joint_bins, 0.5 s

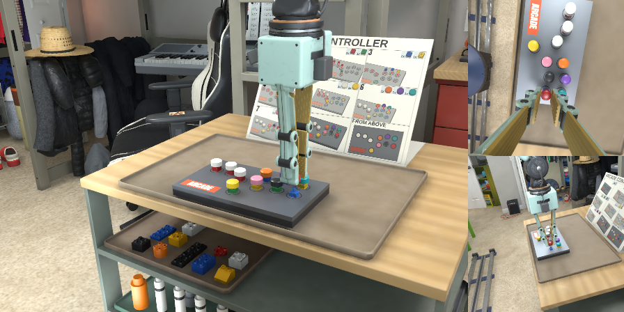R joints -5 46 112 1 22 -85, 745 66 84, 0 0 -100, 100 -1 0, 23. Torso joints 150. Camera 35 -286 418, 77 53 -36, 55 -83 -4

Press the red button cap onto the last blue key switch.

128 130 128 128 126 128 0 128
